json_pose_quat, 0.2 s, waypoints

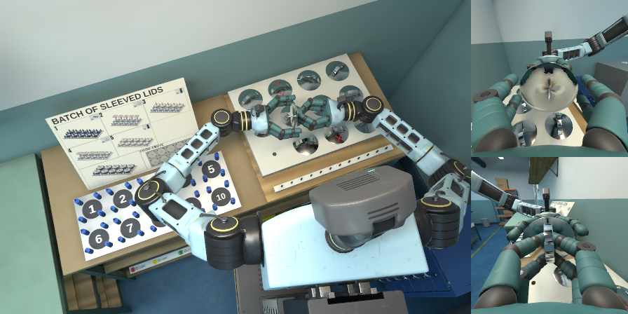R 462 -21 1031, 0 100 0, 100 0 0, 0, tips 18 -6 128, 19 3 129, -19 6 130, -19 -3 130. L 461 -1 1032, 2 -100 -3, -100 -2 -5, 93, tips 19 55 131, 19 -54 131, -19 -54 131, -19 54 131. Base. Camera -45 227 2057, 36 -3 -93, -10 -100 0
{"right": {"position": [0.462, -0.021, 1.031], "rotation": [0.499, -0.501, -0.498, -0.501], "gripper": 0.000, "thumb": [0.018, -0.006, 0.128], "index": [0.019, 0.003, 0.129], "middle": [-0.019, 0.006, 0.130], "ring": [-0.019, -0.003, 0.130]}, "left": {"position": [0.461, -0.001, 1.032], "rotation": [0.476, 0.499, -0.514, 0.510], "gripper": 0.093, "thumb": [0.019, 0.055, 0.131], "index": [0.019, -0.054, 0.131], "middle": [-0.019, -0.054, 0.131], "ring": [-0.019, 0.054, 0.131]}, "base": [0.000, 0.000, 0.000]}

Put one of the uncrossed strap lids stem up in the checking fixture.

{"right": {"position": [0.461, -0.021, 1.031], "thumb": [0.019, 0.004, 0.123], "index": [0.017, -0.014, 0.119], "middle": [-0.019, -0.015, 0.117], "ring": [-0.019, 0.018, 0.117]}, "left": {"position": [0.460, -0.001, 1.032], "rotation": [0.476, 0.499, -0.514, 0.511], "index": [0.019, -0.055, 0.131], "middle": [-0.019, -0.055, 0.131]}}
